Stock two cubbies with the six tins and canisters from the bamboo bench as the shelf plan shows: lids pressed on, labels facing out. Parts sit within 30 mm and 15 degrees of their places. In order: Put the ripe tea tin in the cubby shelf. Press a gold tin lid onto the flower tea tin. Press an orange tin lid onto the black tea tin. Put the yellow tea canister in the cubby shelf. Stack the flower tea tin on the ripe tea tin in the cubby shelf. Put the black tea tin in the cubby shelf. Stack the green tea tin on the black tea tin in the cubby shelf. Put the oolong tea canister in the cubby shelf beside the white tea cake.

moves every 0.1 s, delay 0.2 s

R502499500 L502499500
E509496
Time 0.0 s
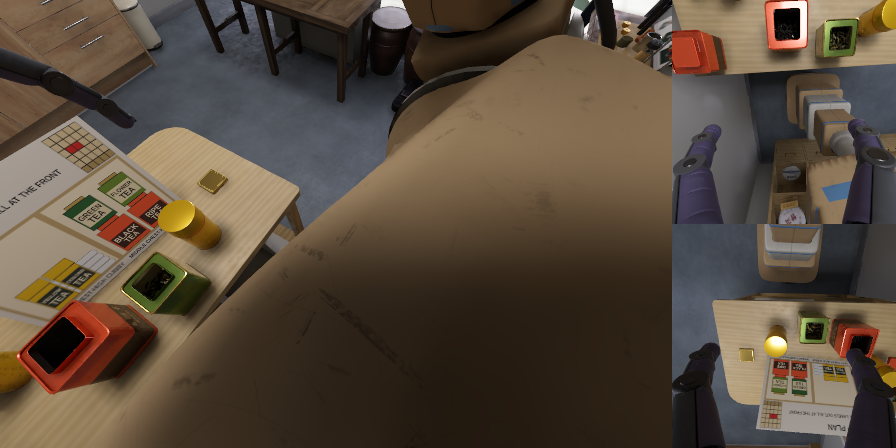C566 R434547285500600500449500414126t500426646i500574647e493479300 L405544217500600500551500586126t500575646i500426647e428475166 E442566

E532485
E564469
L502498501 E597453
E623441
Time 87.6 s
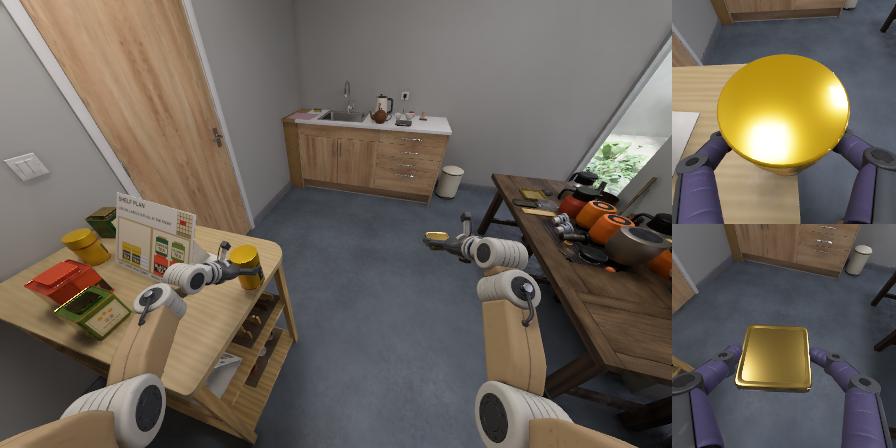C538 R583618381499558582600500501065t500450646i500532647e568607271 L425647381521564574596500473074t500546646i500455646e424606272 E500538

B497508500
B494516501
L497498498 B491524501
B488532501
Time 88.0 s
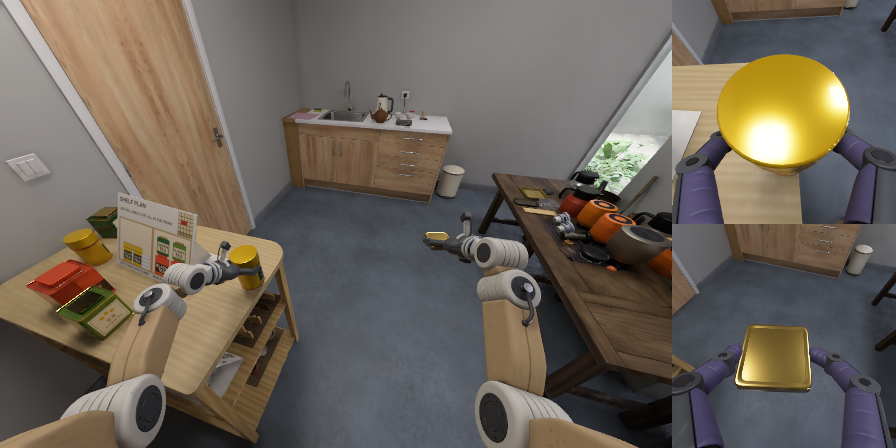C538 R582619381498558582600501501065t500450646i500532647e566607270 L424647380520565574596501473074t500546646i500455646e422606271 E500538

B485540501
B482546502
B481550502
B479554502
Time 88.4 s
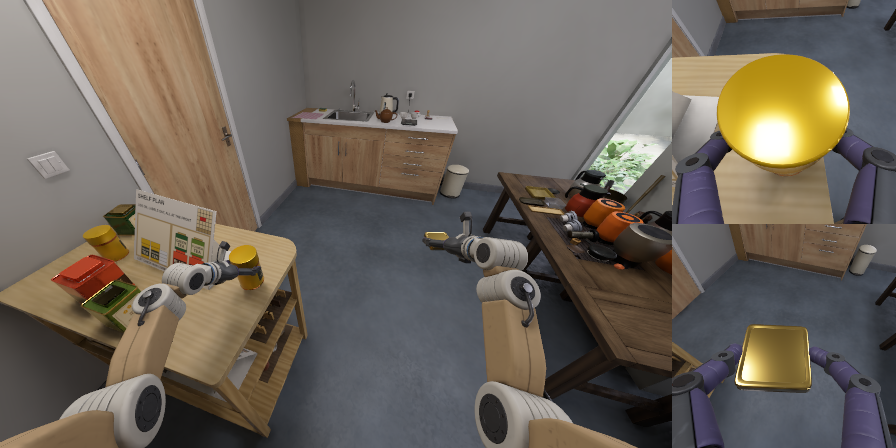C538 R583618381499558582600500501065t500450646i500532647e567607270 L424647381521564574596500473074t500546646i500455646e423606271 E500538

B479555502
B479557502
B479554502
B480552502
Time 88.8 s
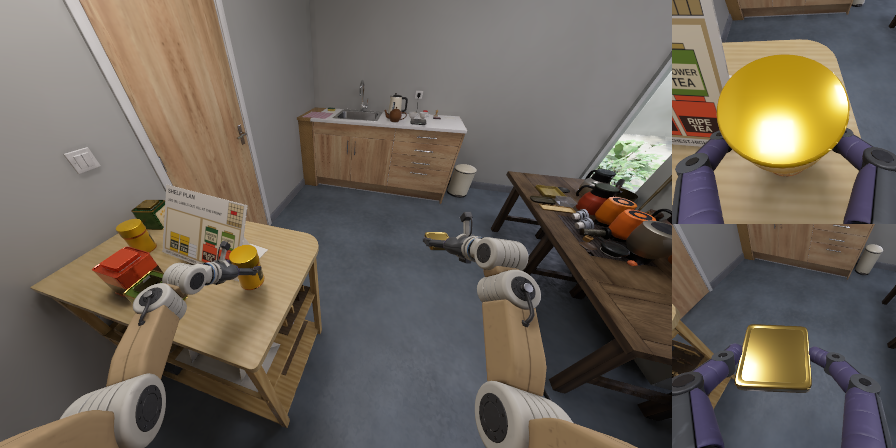C538 R583618381499558582600500501065t500450646i500532647e571607272 L425647381521564574596500473074t500546646i500455646e427606273 E500538

B482547502
B483543501
B486538501
B489529501
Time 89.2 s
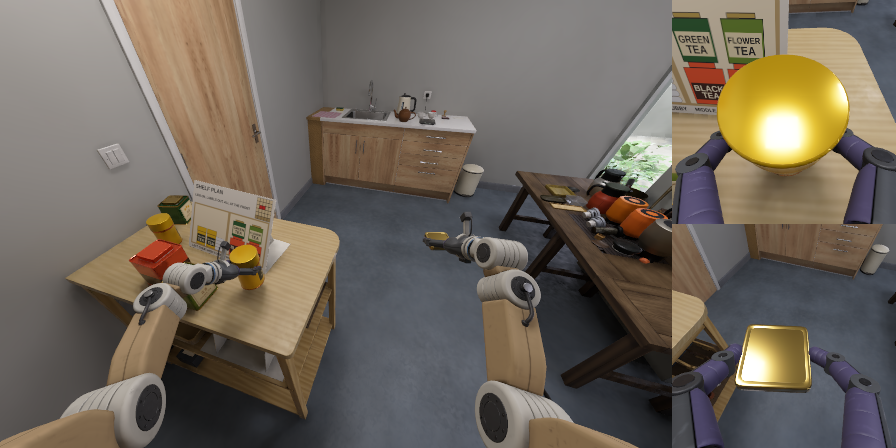C538 R583618381499558582600500501065t500450646i500532647e568607271 L425647381521564574596500473074t500546646i500455646e424606272 E500538

B492521501
B495513501
hold
hold
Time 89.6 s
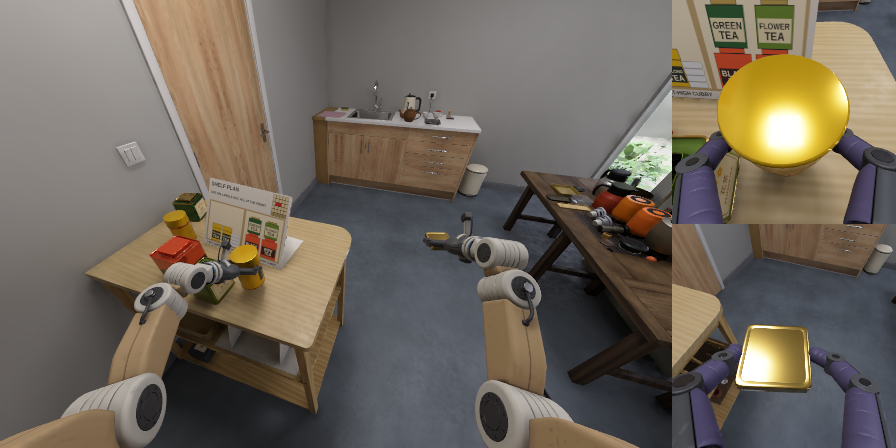C538 R584618381499558582600500501065t500450646i500532647e569607271 L425647381521564574596500473074t500546646i500455646e425606272 E500538

hold
hold
hold
R500498498 L500501498
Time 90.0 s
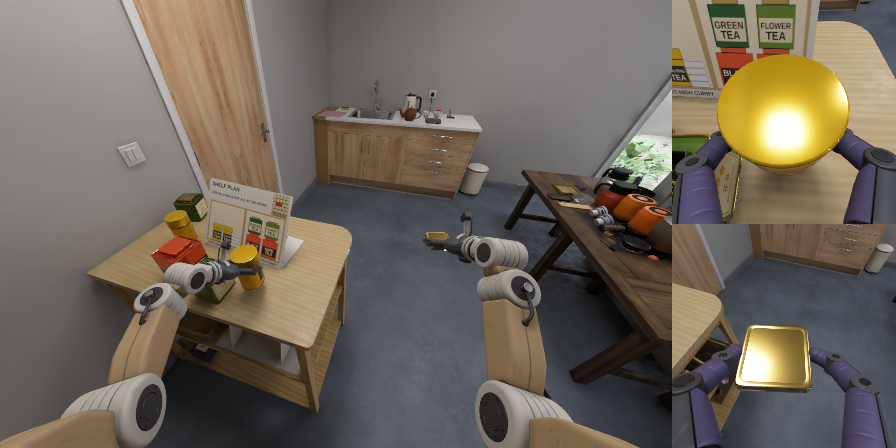C538 R583618381499558582600500501065t500450646i500532647e568607271 L425647381521564574596500473074t500546646i500455646e424606272 E500538

L502506499
L502511500
L502515500500501500500
Ri500458481 L502516500
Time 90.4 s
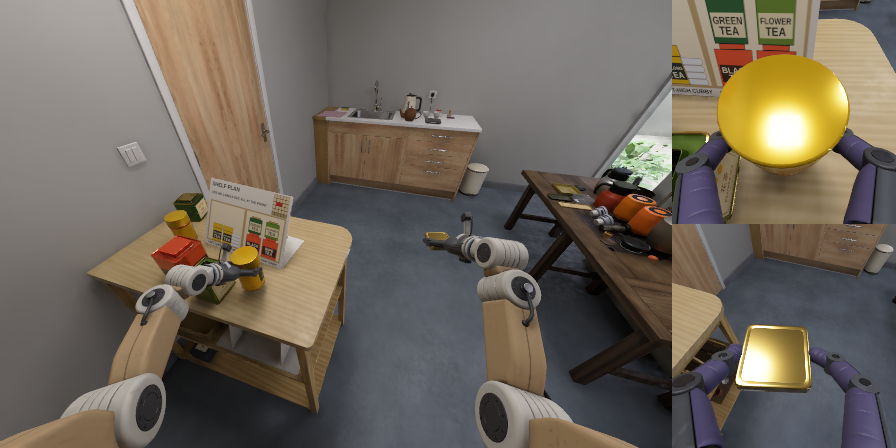C538 R583618381499558582600500501065t500450646i500532647e568607271 L425651381521564574596500473074t500546646i500455646e424606272 E500538

L502515500
L501511499
L501508498
L501503498
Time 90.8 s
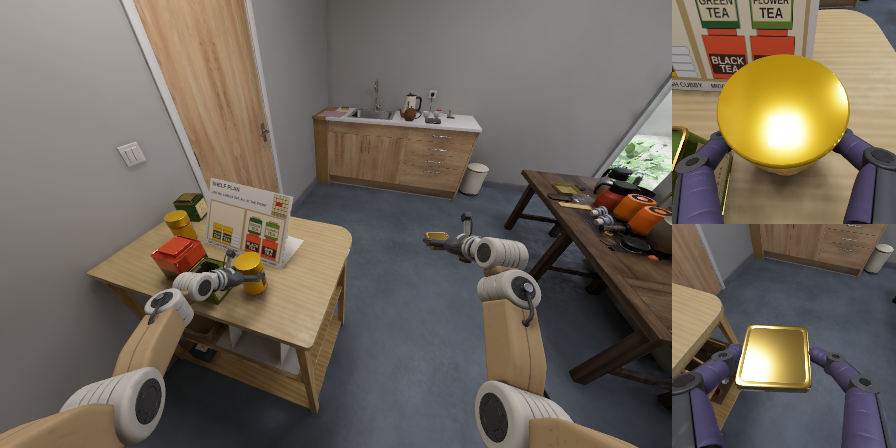C538 R583618381499558582600500501065t500450646i500532646e568607271 L425659382521565573596500472074t500546646i500455646e423604274 E500538

L501500498
L500499498
Lt500476497i500534493
Lt500492500i500512500
